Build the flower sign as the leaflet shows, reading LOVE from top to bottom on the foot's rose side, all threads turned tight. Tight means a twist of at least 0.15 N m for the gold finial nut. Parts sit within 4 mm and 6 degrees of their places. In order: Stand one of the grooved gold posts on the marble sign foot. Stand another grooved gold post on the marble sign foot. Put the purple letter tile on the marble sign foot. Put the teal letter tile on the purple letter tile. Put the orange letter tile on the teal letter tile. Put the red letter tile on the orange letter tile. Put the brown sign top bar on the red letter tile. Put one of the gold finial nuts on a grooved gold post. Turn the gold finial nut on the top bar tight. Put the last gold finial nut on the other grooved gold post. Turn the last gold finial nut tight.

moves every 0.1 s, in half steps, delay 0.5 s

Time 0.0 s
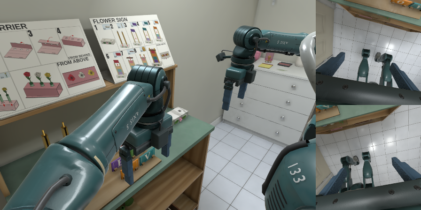C528 R566578401499600500568500573110e639536415 L496589335501600500568500573110e474547265

hold
R500496500 L500496500
R500486500e500486500 L500486500e500486500
R500470500e500470500 L500470500e500470500
R500456500e500458500 L500456500e500458500
R500448500e498454499 L500448500e502454501
R500448500e498454499 L500448500e502454501
R500454500e500456500 L500454500e500456500
R500460500e500456500 L500458500e500456500
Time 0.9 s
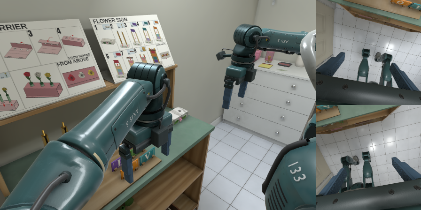C528 R566576401499600500568500573110e639536415 L496587335501600500568500573110e474546265

R500456500e500456500 L500456500e500456500
R500456500e500456500 L500456500e500456500
R500456500e500456500 L500456500e500456500
R500458500e500456500 L500458500e500456500
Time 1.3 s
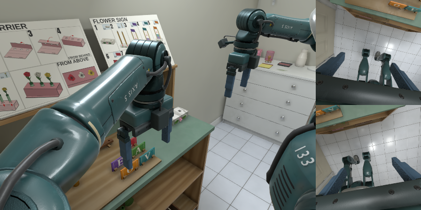C528 R566565401499600500568500573110e639526415 L496577335501600500568500573110e475536265

R500458500e500458500 L500458500e500458500
R500460500e500458500 L500460500e500458500
R500464500e502460501 L500464500e498460499
R500476500e501466503 L500476500e498468499
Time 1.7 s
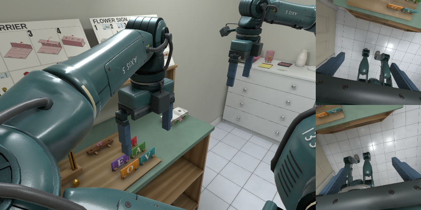C528 R566556401499600500568501573110e639517415 L496567335501600500568500573110e475527265

hold
hold
hold
hold
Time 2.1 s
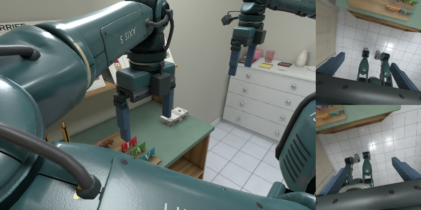C528 R566547401499600500568500573110e639508415 L496559335501600500568500573110e475518265

hold
hold
B503497497
B508492494
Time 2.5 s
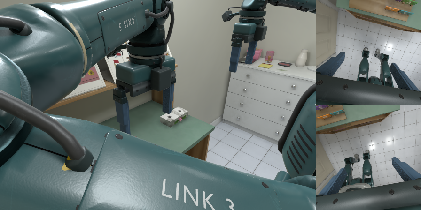C528 R566546401499600500568500573110e639504415 L496557335501600500568500573110e474514265

B514486489
B520482485
B524477481
B528473479
B531469476
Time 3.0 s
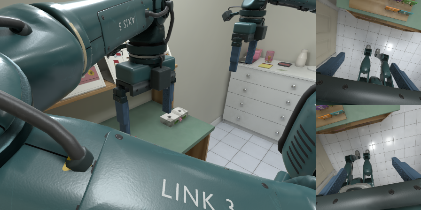C528 R566545401499600500568500573110e640504415 L496557335501600500568500573110e474514266

B535467473
B537464471
B539462470
B540460468
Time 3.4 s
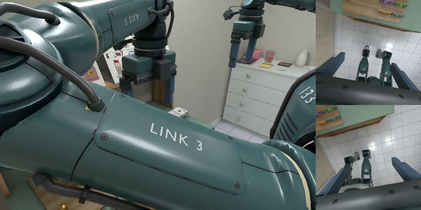C528 R570545413499600501571500570110e644504423 L497557350501600500571500570110e472514281

B541460467
B540460468
B539461470
B537463471
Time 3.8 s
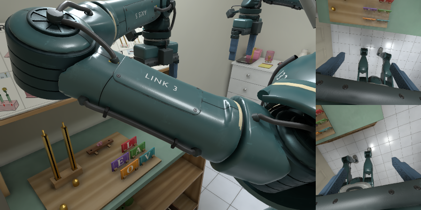C528 R578545434499600500577500564110e652504439 L501557377501600500576500565110e471514310

B535465472
B533468474
B529472477
B525476480
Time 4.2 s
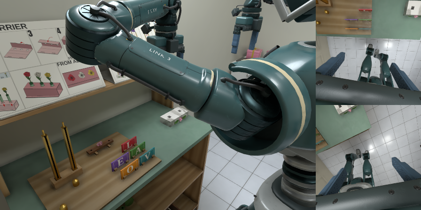C528 R590545459499600500582501557110e665504457 L508557410501600500582500557110e472514345

B520481484
B516485488
B511490492
B506495496
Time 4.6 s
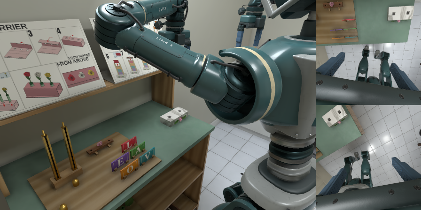C528 R603545480499600500587501550110e677504471 L517557437500600499586500550110e475514376

hold
hold
hold
hold
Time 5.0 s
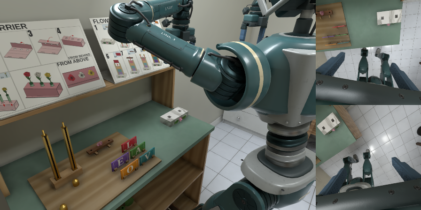C528 R611545491499600500589501546110e684504480 L523557453500600499589500546110e479514394

L484506491500492500460
L464512477500482500460
L438518463500468500460
L419524452500458500460
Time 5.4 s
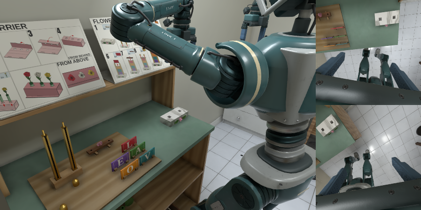C528 R612545493499600501589500545110e685504481 L524557455501600500589500545110e479514397

L409528446500452500460
L405530441499450502466e481540409
L403530440499448502500e488540408
L403530440499448502500e494542414
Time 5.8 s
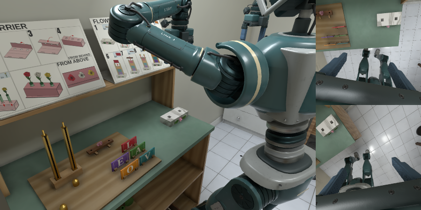C528 R612545493499600501589501545110e685504481 L521558453501600500586500551096e477516394

L403530440500448500500
L404530443500448500500
L403532440499448502500
L403530440499450502500
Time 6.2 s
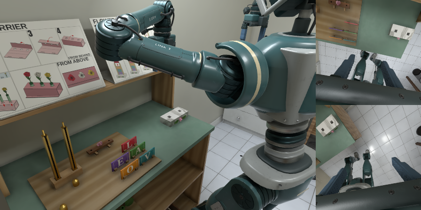C528 R612545493499600501589501545110e685504481 L503563443501600500565500576060e472524376

L403530440499450502500
L405530441499450502500
L404530443499448502500
L402530442499448502500
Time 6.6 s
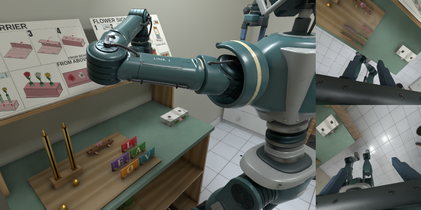C528 R612545493499600501589501545110e685504481 L485569432501600500537499593044e471533359

L404530443499448502500
L403530440499448502500
L403530440501450503500
L404528443501450503500
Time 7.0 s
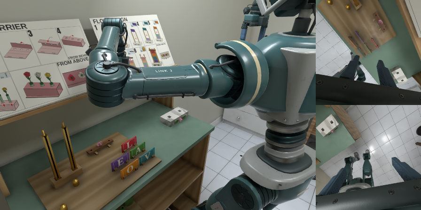C528 R612545493499600501589501545110e685504481 L465575420501600500501500600044e474541347

L409528446501452503500
L417526453501456503500
L443528467499470502500
L468528484499484502500
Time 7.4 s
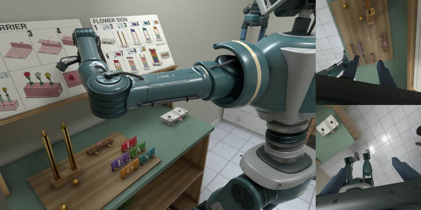C528 R612545493499600501589501545110e685504481 L442583406501600499460501592044e476544342

L488518498
hold
hold
hold
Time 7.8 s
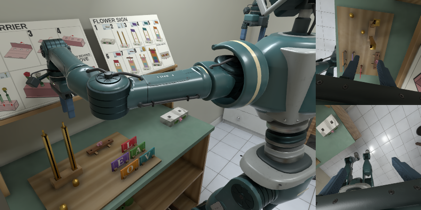C528 R612545493499600501589500545110e685504481 L423589395500600500431500572044e476544343

L500518504
L501538507
L501556505
L501560503
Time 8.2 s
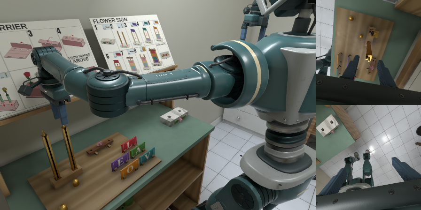C528 R612545493499600501589500545110e685504481 L419593393500600499426500567044e475544344

L500556500
L500542500
L500522500
L500508500
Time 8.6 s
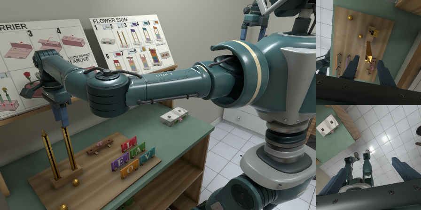C528 R612545493499600501589500545110e685504481 L419597393500600499426500567044e475544344

hold
L500500500500500500460
L500500500500500500460
L500500500500500500460
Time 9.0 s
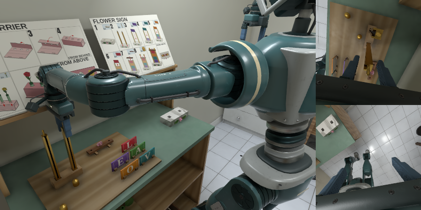C528 R612545493499600501589500545110e685504481 L419607394500600499426500567044e475545345

L500498500500500500466
hold
hold
L500500500
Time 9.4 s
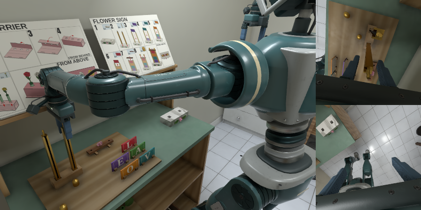C528 R612545493499600501589500545110e685504481 L419609394500600499426500567038e475545345

hold
hold
L500482500
L502460501
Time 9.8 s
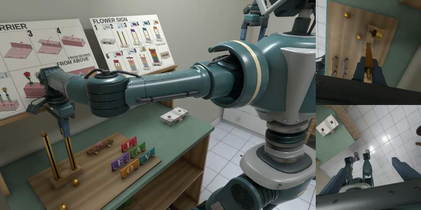C528 R612545493499600501589500545110e685504481 L419609394500600499426500567016e475545345

L507438508502502501500
L517432519500506500500
L542452544501516498500
L566480570501526498500
L578496581500530500500
L579498584500532500500
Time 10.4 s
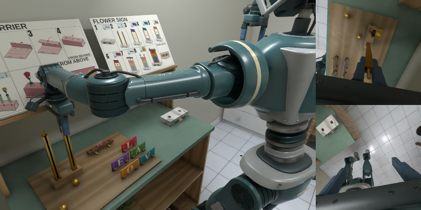C528 R612545493499600501589500545110e685504481 L419606394500600499426500567016e475545344

L579500584501532498500
L579500584501530498500
L578500581500530500500e487486543
L580500582500532500500e487482550
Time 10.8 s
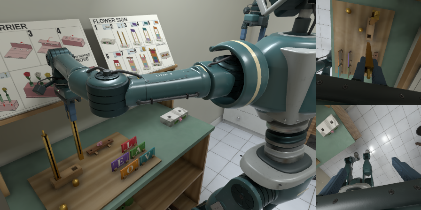C528 R612545493499600501589500545110e685504481 L427595402500600500433500575016e475544344

L580498582501532498500e487484555
L577500583501530498500e487488567
L577498583500530500500e490484570
L580498582500530500500e493482577
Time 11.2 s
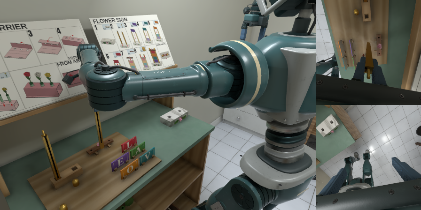C528 R612545493499600501589500545110e685504481 L444595419500600500452500588016e473543350

L580498582500532500500
L580500582500532500500
L580500582501532498500
L578500581501530498500
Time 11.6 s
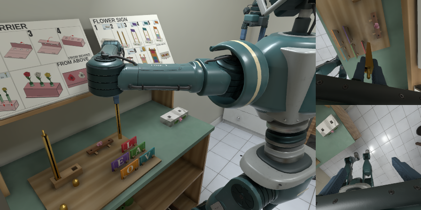C528 R612545493499600501589500545110e685504481 L460595436500600500473500596016e470540362

L580500582500530500500
L580500582500530500500e526488595
L578498581501530498500e533486592
L578498581503532499500
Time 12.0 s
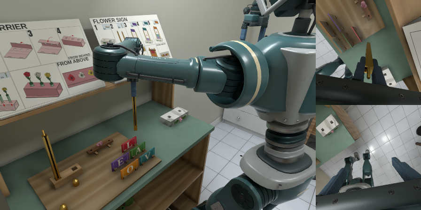C528 R612545493499600501589500545110e685504481 L477595453499600499495501600016e470537379

L580500582502532501500
L580500582500532500500
L580498582500530500500
L578498581502530501500
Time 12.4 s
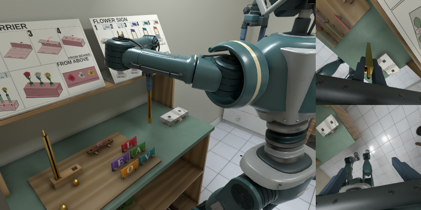C528 R612545493499600501589500545110e685504481 L494595470500600499517501599016e474535399

L578498581502530501500
L576500580500530500500
L574504577500530500500
L565506567502526501500
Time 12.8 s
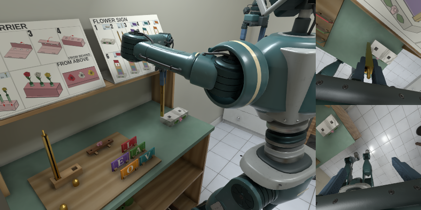C528 R612545493499600501589500545110e685504481 L510595487500600499539501592016e483535418

L542516544503516499500
L517526519503508499500
L500520504
L497508501500500500500
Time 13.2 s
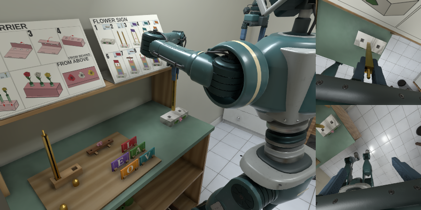C528 R612545493499600501589500545110e685504481 L527595504500600499558501581016e499536435

hold
hold
L496506495
L493514492
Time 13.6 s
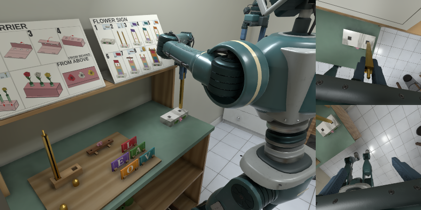C528 R612545493499600501589500545110e685504481 L536599514500600500568500573016e511539443

L493520492
L498522496
L500530500
L500538500
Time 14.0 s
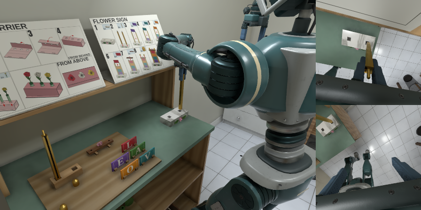C528 R612545493499600501589500545110e685504481 L536600514500600500568500573016e511540443

L500536500
L500524500
L501512498
hold
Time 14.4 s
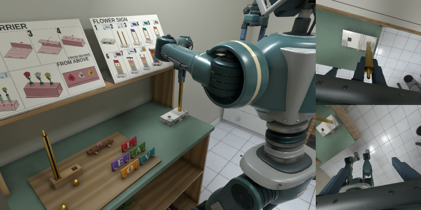C528 R612545493499600501589500545110e685504481 L535603512500600500568500573016e509542442

hold
hold
L500506500500500500528
hold
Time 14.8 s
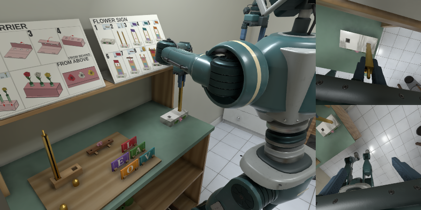C528 R612545493499600501589500545110e685504481 L535610513500600500568500573016e510545443

hold
hold
hold
hold
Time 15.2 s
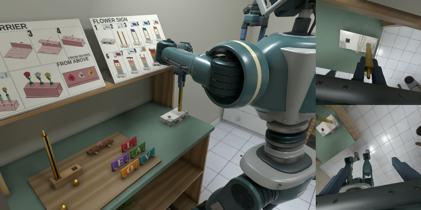C528 R612545493499600501589500545110e685504481 L535610512500600500568500573016e510545443

L500490500
L500472500
L500448500
L500428500
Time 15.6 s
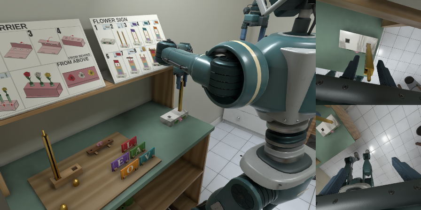C528 R612545493499600501589500545110e685504481 L535611512500600500568500573043e510546443

L491418492498490499500
L476424477498476499500
L457444457500456500500e450456462
L437474437500434500500e427470442
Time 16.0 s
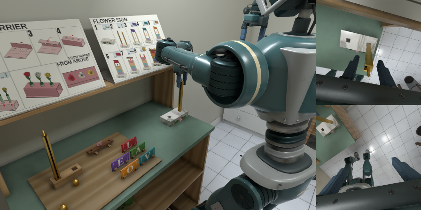C528 R612545493499600501589500545110e685504481 L535607512500600501568500573044e509544442

L425494421500420500500
L420502418500416500500
L422500419500416500500
L422500419498416499500
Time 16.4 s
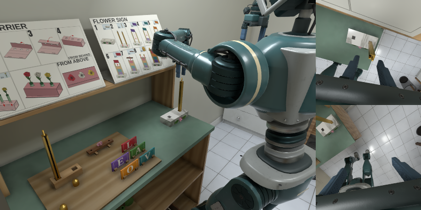C528 R612545493499600501589501545110e685504481 L532591509500600500560500580044e507536440

L421500416498414499500
L420500418500414500500
L422500419500416500500e458494407
L422500419500416500500
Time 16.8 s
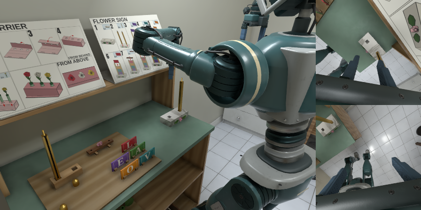C528 R612545493499600501589500545110e686504481 L517590494500600501507499600044e490532426

L422498419500416500500
L420498418500416500500
L421500416500416500500
L422500419500416500500
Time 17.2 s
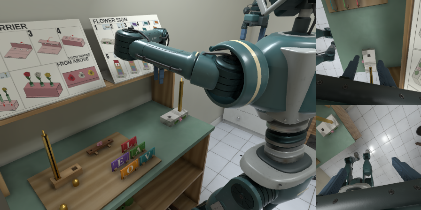C528 R612545493499600501589501545110e686504481 L500589476500600500448499585044e478531408

L422500419498416499500
L422498419498416499500
L423500417500416500500
L423500417499416502500
